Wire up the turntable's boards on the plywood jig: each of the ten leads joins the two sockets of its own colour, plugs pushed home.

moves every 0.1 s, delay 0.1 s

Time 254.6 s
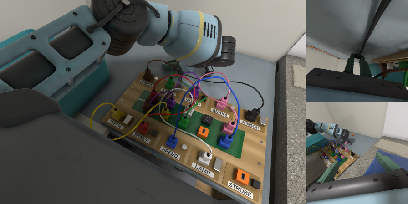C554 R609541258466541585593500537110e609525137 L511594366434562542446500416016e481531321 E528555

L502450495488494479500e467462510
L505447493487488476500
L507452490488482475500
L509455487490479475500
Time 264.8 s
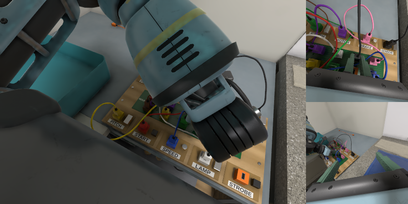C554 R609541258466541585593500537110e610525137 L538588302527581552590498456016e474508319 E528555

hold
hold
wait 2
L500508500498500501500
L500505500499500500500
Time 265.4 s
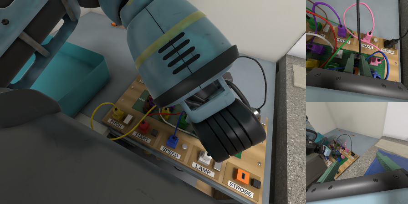C554 R609541258466541585593500537110e609525137 L538589302527581552589499455016e474508319 E528555

L500503500
L500502500499500500512
hold
hold
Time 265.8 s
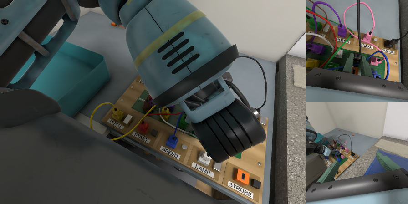C554 R609541258466541585593500537110e609525137 L538589302527581552589499455027e474508319 E528555

hold
L500498500
L500490500495500503500
L499479501489500507500
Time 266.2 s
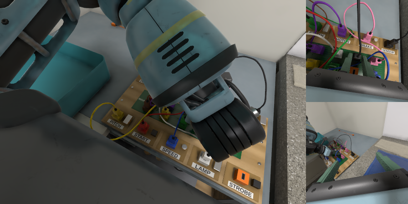C554 R609541258466541585593500537110e609525137 L538587302526583549589499455028e472507319 E528555

L498469503481498511500
L497462504475496513500
L497459505472493513500
L496457506473489512500e490498503
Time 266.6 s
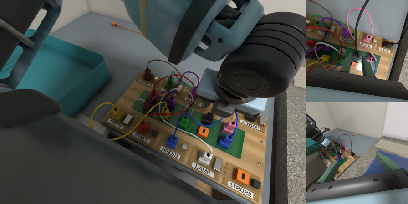C554 R609541258466541585593500537110e609525137 L537574303512596524591499459028e465505322 E528555

L494451509481485508500e491489498
L491445514490483504500e488482495
L487444520496481501500e483480495
L484446525500481498519e478479495
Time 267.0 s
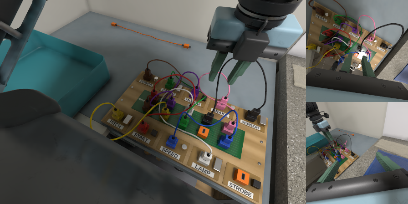C554 R609541258466541585593500537110e609525137 L534552308500600500598500480028e460501322 E528555

L482455529505482491500e466481497
L481463532510484483500e453487501
L480473533515486478500e447503508
L480482533518487476500e447518513
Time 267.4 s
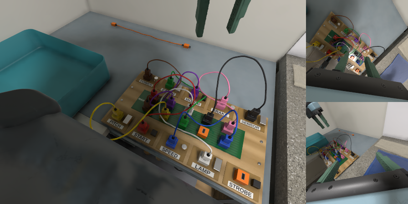C554 R609541258466541585593500537110e609525137 L525532322520597515597478507047e440494322 E528555

L481495534519490476500e447525512
L482505532518493478500e449524507
L487513521512497486500e464519503
L494514510506499493500
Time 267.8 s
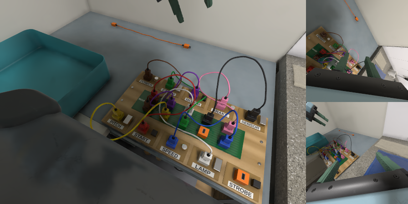C554 R609541258466541585593500537110e609525137 L518533334543581540586450509047e423502325 E528555

L499510504
hold
hold
hold
B500498496
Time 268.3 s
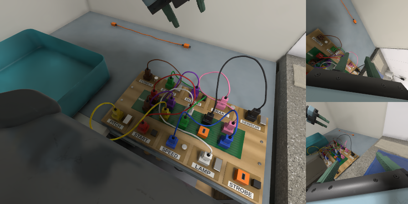C554 R609540258466541585593500537110e609525137 L517536336546578542584447508047e418505325 E528555

B501492484
B502483468
B503476454
B503471445
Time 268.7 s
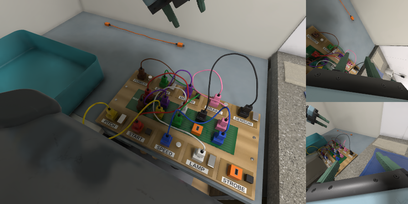C554 R609540257466541585593500537110e610525133 L517536336546578542584447508047e423505326 E528555

B503470443
L499500500 B503473448
B503479459
B502487475
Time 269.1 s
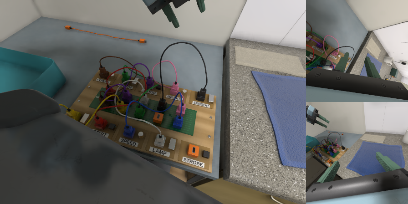C554 R609541258466541585593500537110e609525135 L517536336545579542584447508047e420505326 E528555

hold
hold
hold
hold
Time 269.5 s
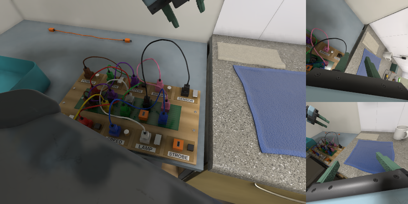C554 R609540258466541585593500537110e609525137 L517536336545578542584447508047e418505325 E528555

hold
hold
hold
L495502506
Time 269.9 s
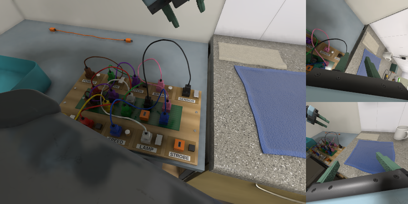C554 R609541258466541585593500537110e609525137 L517536336545578542584447508047e418505325 E528555

L490504514498498498500
L481511528493493493500
L474517540488487487500
L469521546484483483500e458531494
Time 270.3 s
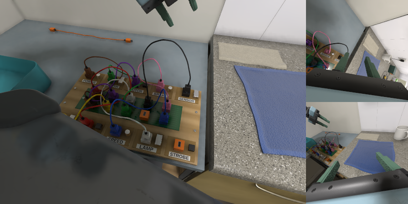C554 R609541258466541585593500537110e609525137 L511539344548578540580442518047e408514326 E528555

L467523547481481481500e459529490
L467525547479480481500
L468526548478480481500
L468527548477481482500
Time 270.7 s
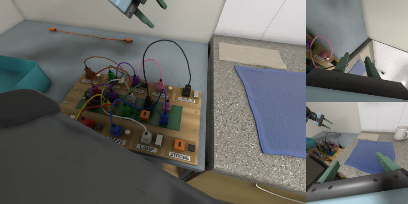C554 R609541258466541585593500537110e609525137 L497549365558574534551434556047e393526321 E528555

L468527547477481483500
L469528546476482483500
L469529546475482484500
L470530545474483485500e506513505
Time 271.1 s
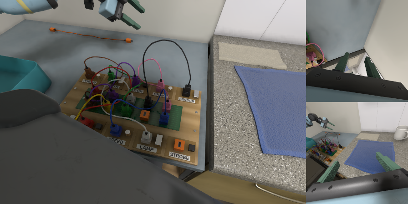C554 R609541258466541585593500537110e609525137 L483561385569568526515452586047e390535320 E528555

L471531544474484485500e512513508
L473531541475485487500
L476530536478487489500
L481530529484491492500
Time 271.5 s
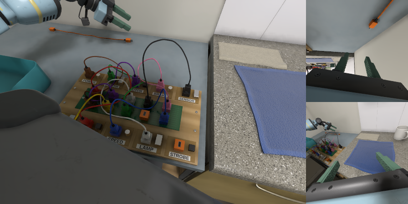C554 R609540257466541585593500537110e609525137 L472572401576562519489483598047e395539323 E528555

L485528523491495496500
L490521515496497499500
L495514508
L498508503500500500500
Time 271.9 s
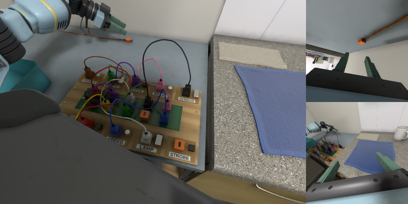C554 R609540257466541585593500537110e609525137 L465584411579559517479500598047e405546328 E528555

hold
hold
hold
L501503501500500500487
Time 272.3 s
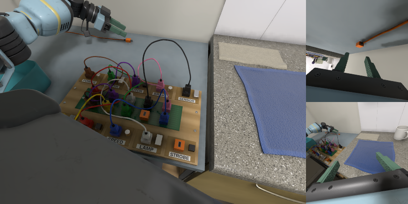C554 R609540257466541585593500537110e609525137 L465586412579558516480500598047e406546328 E528555

L503507502
L506512502
L507514502
L506515502
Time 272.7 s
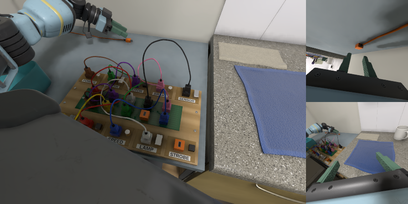C554 R609540257466541585593500537110e609525137 L466589413579559516480500598034e408548329 E528555

L503514502
L502511500
L501507500
L500502500
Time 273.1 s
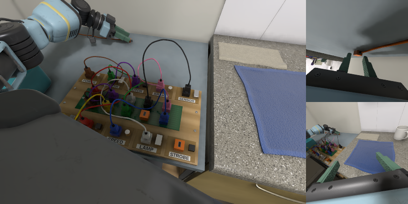C554 R609540257466541585593500537110e609525137 L468594413579559516480500598034e412551329 E528555

hold
L499500500500500500465
hold
L500500500
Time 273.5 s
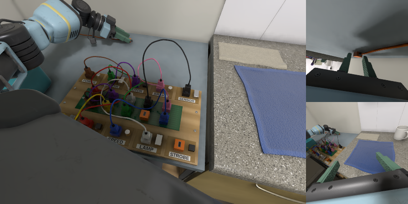C554 R609540257466541585593500537110e609525137 L467595413579559516480500598019e412551329 E528555

hold
hold
hold
L501491499501501501500
L502481497504502502500
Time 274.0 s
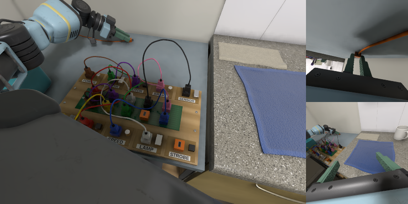C554 R609540257466541585593500537110e609525137 L468595413579559516480500598016e411550329 E528555

L503469492510504505500e475479494
L504461487515506508500
L507454481519509510500
L510451476522511513500
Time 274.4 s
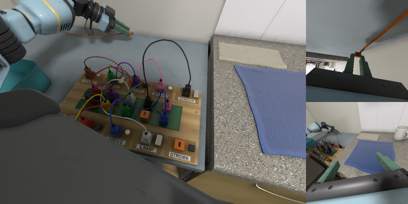C554 R609540258466541585593500537110e609525137 L469583410576562520486486598016e403544327 E528555

L512448471523513515500
L514448468522514515500
Re500501500 L515451466521514516500e490475492
L515452465521514517500e495474494
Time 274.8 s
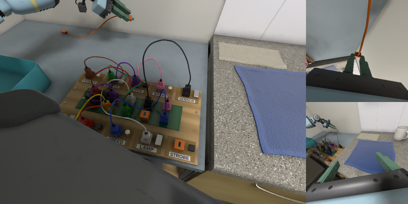C554 R609541258466541585593500537110e609525137 L475559396565570529513451586016e392530321 E528555

L515454465519514516500
L515457465516512515500
L513466470512509511500
L510478479
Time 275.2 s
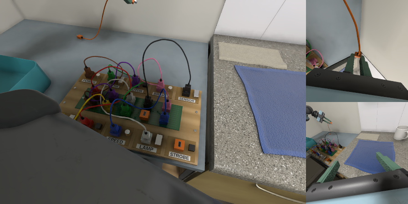C554 R609540257466541585593500537110e609525137 L482539381555575538541437566016e392522320 E528555

L505490489501502501500
L502496496
L501500499500500500500
hold
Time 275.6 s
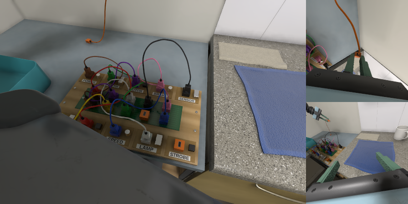C554 R609540257466541585593500537110e609525137 L484535377554575538545436563016e392521319 E528555

hold
L500500500 B497500500
B485497500
B470494500
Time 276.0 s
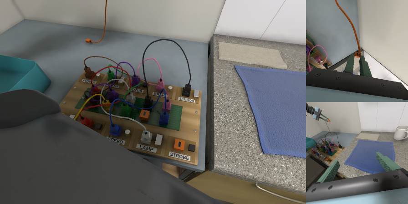C555 R609540257466541585593500537110e609525135 L484536377554575538545436563016e392520318 E528555

B457492500
B452491500
B456491500
B467494500
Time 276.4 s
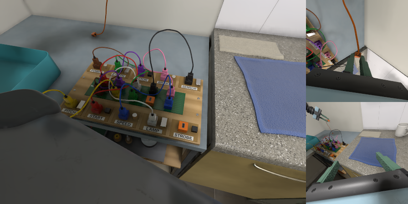C554 R609540258466541585593500537110e609525135 L484535377554575538544436563016e392521318 E528555

B484497500
hold
hold
hold
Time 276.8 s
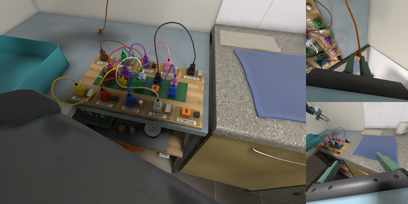C554 R609540257466541585593500537110e609525137 L484535377554575538544436563016e393521320 E528555

hold
hold
hold
hold
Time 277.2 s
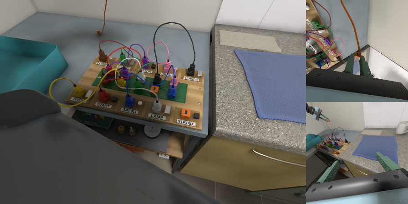C554 R609540257466541585593500537110e609525137 L484535377554575538544436563016e392521320 E528555

hold
hold
L503497493
L507493485501501501500
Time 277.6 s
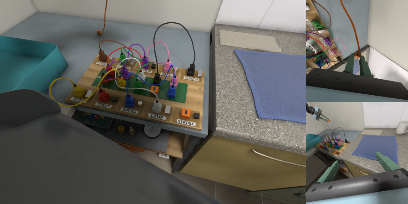C554 R609540257466541585593500537110e609525137 L484536377554575538544436563016e392520320 E528555

L514491470505504505500
L519492456510508511500
L521498448514514517500
L520507446517518522500e518481504
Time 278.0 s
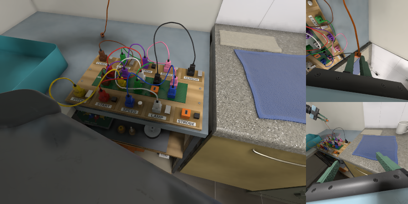C554 R609540257466541585593500537110e609525137 L489532365550576541553436555016e394518320 E528555

L518519448518519525500e522480505
L516529450517520526500e528482507
L512541457514520526500e531488509
L508551464513520527500e535493511
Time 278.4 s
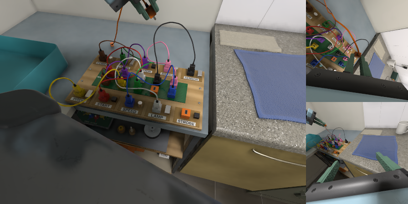C554 R609540257466541585593500537110e609525137 L498542340533580550588455515016e407509323 E528555

L503559474512520527500e535500512
L499561483510519525500
L497554490507514520500
L497543495504509514500
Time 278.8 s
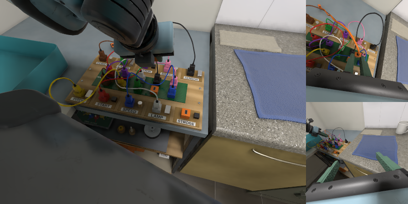C554 R609540257466541585593500537110e609525137 L499564330518581556598487486016e418510327 E528555

L498531498502505507500
L500521499e507507503
L500515499
L500511499
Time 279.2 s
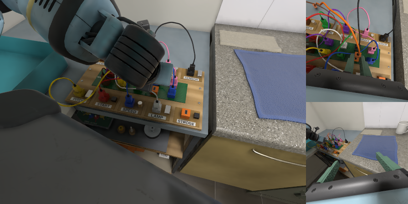C554 R609540257466541585593500537110e609525137 L498579329513581558597501477016e425515330 E528555

L500506500
hold
hold
hold
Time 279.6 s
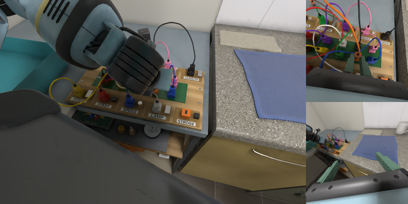C554 R609540257466541585593500537110e609525137 L498582329513581557597501477016e425516331 E528555

L500502500499500500500
L500505499499499501500
L500508499499499501500
L500510499498499501500
L500510499
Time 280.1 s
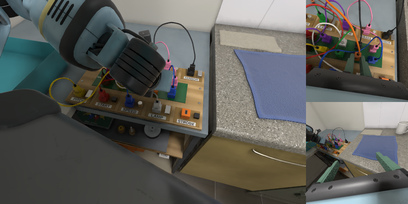C554 R609540257466541585593500537110e609525137 L498584328511582556598501478016e427518331 E528555

L500509499
L500510500499500500500
L500513500
L500515499497500501500
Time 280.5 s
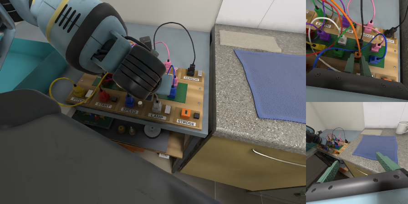C554 R609540258466541585593500537110e609525137 L498587328511582556598501479016e427520332 E528555

L500516499
hold
hold
hold
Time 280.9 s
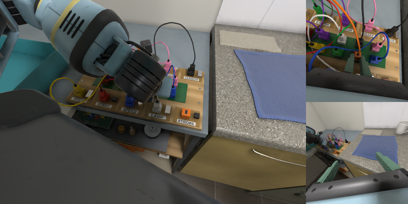C554 R609540258466541585593500537110e609525137 L498589329511582556598501479016e428521332 E528555

L500508500498501501500
L500504500499501501500
L500502500e499497500
L500501500499501501512e501497499
L500500499e499497500
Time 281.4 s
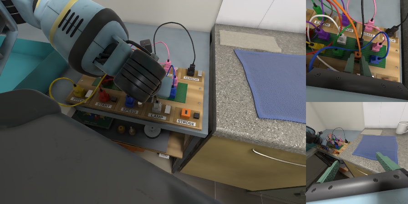C554 R609540257466541585593500537110e609525137 L498588328511582556598502479016e428521332 E528555

hold
L500500500500500500500
L500498501499500500500
L500486504494500501500
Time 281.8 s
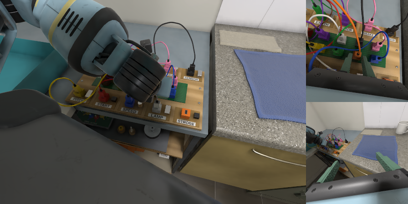C554 R609540257466541585593500537110e609525137 L498588328511582556598502478028e428520332 E528555

L500472508488500503500
L498460512480502506500
L497453515473506508500
L496452516472513509500
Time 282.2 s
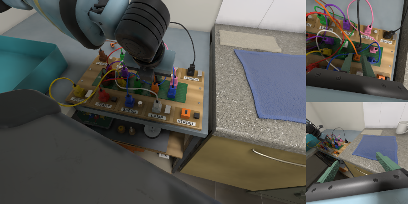C554 R609540257466541585593500537110e609525137 L498572333506595530597502474028e419514329 E528555

L494456516475521510500
L490456521482528509500
L486454526489532506500e503489497
L481455532495535504500e500489496
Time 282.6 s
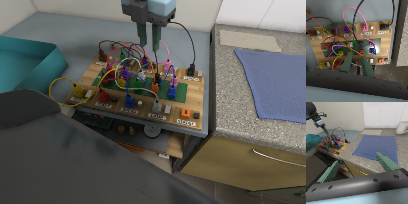C554 R609540257466541585593500537110e609525137 L494552342501600501580500439028e419510327 E528555

L476458537498537502500e498491496
L471466543500537501500
L467474546500537501519
L464486548500536501500
